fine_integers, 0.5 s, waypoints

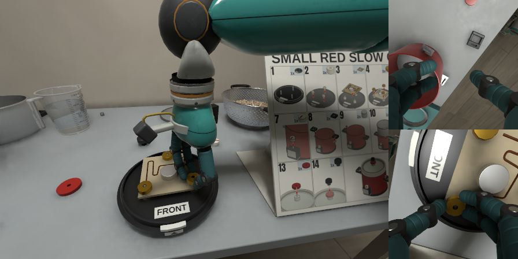R 402 -38 57, 0 0 -100, 91 42 0, 16, tips 0 -17 145, 12 15 146, -12 18 146. L 440 369 302, 0 0 -100, -87 -49 1, 40, tips 0 29 146, 12 -28 147, -12 -28 146. Base. Head -8 29. Camera 198 -12 270, 87 -12 -48, -14 -99 0
40150,-3768,5658,16881,26481,-34,1590,0,-1655,14499,1151,1522,14560,-1151,1767,14610,43964,36939,30234,27083,-15788,-29,3971,0,2900,14570,1151,-2767,14694,-1152,-2794,14638,0,0,0,-1378,5047

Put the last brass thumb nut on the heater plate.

40225,-3808,5487,28750,12667,4,161,0,-969,14220,1152,1012,14458,-1151,978,14325,43985,36894,30296,27089,-15789,-30,3968,0,2906,14567,1152,-2776,14688,-1151,-2803,14632,-6,29,-3,-1374,5047
